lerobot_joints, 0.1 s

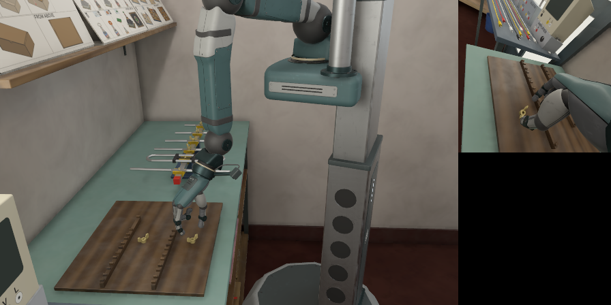R joints -66 69 112 -38 5, 234 444 58, -5 3 -100, 46 89 0, 25, tips 15 19 125, 15 74 125, 6 44 74. Torso joints 792. Base. Camera -258 1147 623, 43 -82 -39, -89 -46 -3
{"j1.pos": -66.5, "j2.pos": 69.3, "j3.pos": 111.8, "j4.pos": -38.3, "j5.pos": 5.0, "grip.pos": 26, "thumb_x.pos": 15.4, "thumb_y.pos": 18.8, "thumb_z.pos": 124.7, "index_x.pos": 15.1, "index_y.pos": 74.3, "index_z.pos": 125.1, "middle_x.pos": 6.5, "middle_y.pos": 43.7, "middle_z.pos": 74.3, "t1.pos": 791.8, "forward.pos": 0.0, "left.pos": 0.0, "turn_left.pos": 0.0}

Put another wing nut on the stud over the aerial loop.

{"j1.pos": -66.5, "j2.pos": 72.5, "j3.pos": 109.3, "j4.pos": -39.1, "j5.pos": 5.1, "grip.pos": 26, "thumb_x.pos": 15.8, "thumb_y.pos": 18.5, "thumb_z.pos": 124.8, "index_x.pos": 15.5, "index_y.pos": 74.1, "index_z.pos": 125.4, "middle_x.pos": 6.4, "middle_y.pos": 43.8, "middle_z.pos": 74.3, "t1.pos": 791.8, "forward.pos": 0.0, "left.pos": 0.0, "turn_left.pos": 0.0}
